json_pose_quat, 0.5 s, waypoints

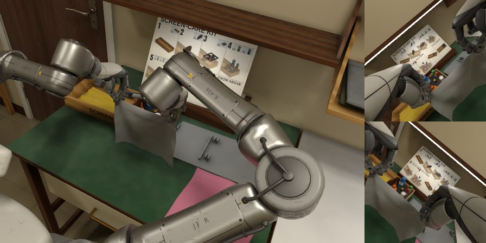R 561 -178 230, 12 -1 -99, 99 8 12, 0, tips 18 47 132, 25 62 134, 7 60 134, -11 46 60. L 576 11 231, 13 -1 -99, -97 23 -13, 0, tips 18 -46 133, 26 -60 135, 6 -58 134, -11 -46 60. Base. Camera -63 -428 800, 72 24 -65, 39 -92 9
{"right": {"position": [0.561, -0.178, 0.230], "rotation": [0.049, 0.679, 0.732, 0.039], "gripper": 0.000, "thumb": [0.018, 0.047, 0.132], "index": [0.025, 0.062, 0.134], "middle": [0.007, 0.060, 0.134], "ring": [-0.011, 0.046, 0.060]}, "left": {"position": [0.576, 0.011, 0.231], "rotation": [0.049, -0.620, 0.782, -0.043], "gripper": 0.000, "thumb": [0.018, -0.046, 0.133], "index": [0.026, -0.060, 0.135], "middle": [0.006, -0.058, 0.134], "ring": [-0.011, -0.046, 0.060]}, "base": [0.000, 0.000, 0.000]}

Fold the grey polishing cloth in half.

{"right": {"position": [0.571, -0.123, 0.260], "rotation": [0.062, 0.671, 0.737, 0.051], "thumb": [0.018, 0.055, 0.129], "index": [0.024, 0.057, 0.133], "middle": [0.007, 0.056, 0.132], "ring": [-0.011, 0.047, 0.061]}, "left": {"position": [0.582, 0.067, 0.261], "rotation": [0.059, -0.623, 0.778, -0.052], "thumb": [0.019, -0.056, 0.130], "index": [0.024, -0.053, 0.133], "middle": [0.006, -0.055, 0.132], "ring": [-0.011, -0.047, 0.061]}}
